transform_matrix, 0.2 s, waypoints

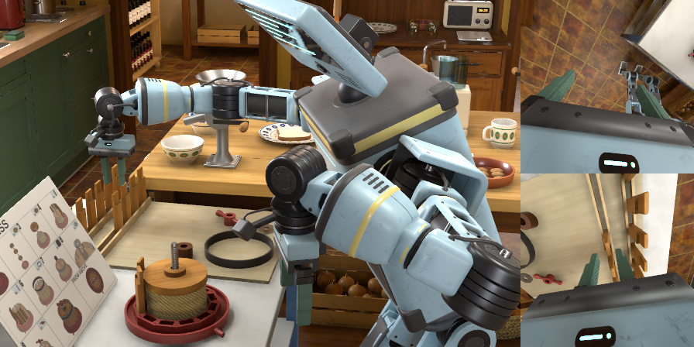R 588 -502 168, 0 0 -100, 93 -37 0, 30. L 306 411 310, 0 0 -100, 0 -100 0, 110. Base. Camera 546 1473 944, -16 -92 -37, -98 17 0
right matrix: 0.371 0.929 0.004 0.588 0.929 -0.371 0.003 -0.502 0.004 0.003 -1.000 0.168; gripper: 0.030
left matrix: 1.000 0.000 -0.003 0.306 0.000 -1.000 -0.001 0.411 -0.003 0.001 -1.000 0.310; gripper: 0.110
base: 0.000 0.000 0.000

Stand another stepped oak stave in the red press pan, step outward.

right matrix: 0.371 0.929 0.005 0.589 0.929 -0.371 0.002 -0.502 0.003 0.004 -1.000 0.164
